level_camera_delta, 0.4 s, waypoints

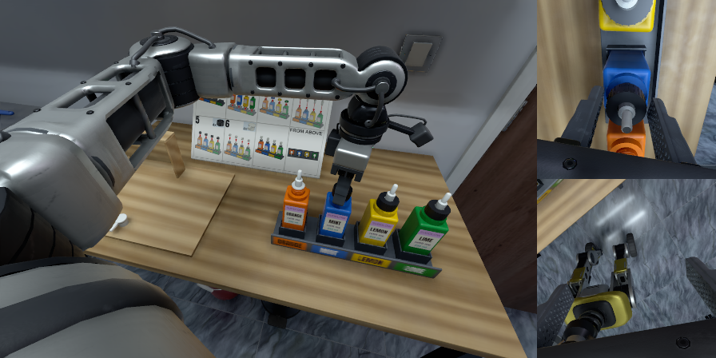R 331 27 5, 0 100 0, 80 0 -60, 110. L 142 314 318, 0 100 0, -44 0 -90, 44. Base. Head 37 42. Camera 471, 0 67 74, 100 0 0

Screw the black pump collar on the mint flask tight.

R500500500 L500501500500500500483 B499500500 E499499
